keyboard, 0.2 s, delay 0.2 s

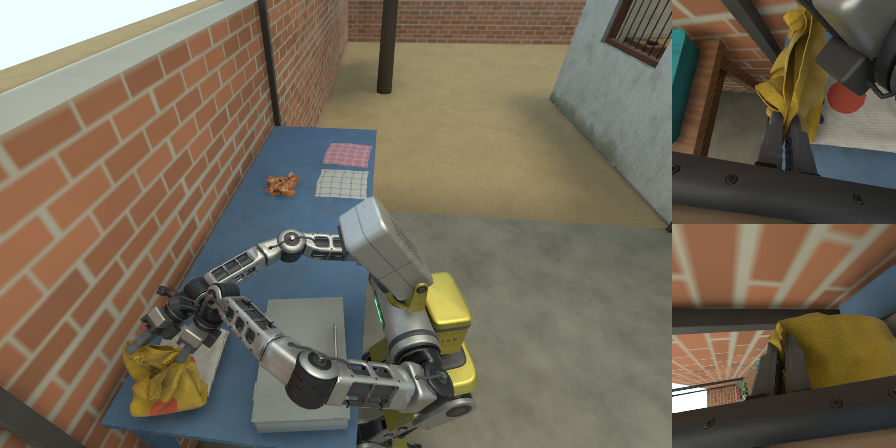R -529 806 466, -73 38 -57, 7 87 49, 5. L -392 803 443, -58 76 -29, 14 44 89, 5. Base. Camera 1013, -1 65 76, 100 1 0

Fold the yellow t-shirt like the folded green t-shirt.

R> d1 f8 w13 i2 q2 l1 x1 L> f8 w14 i1 q1 l1 x1
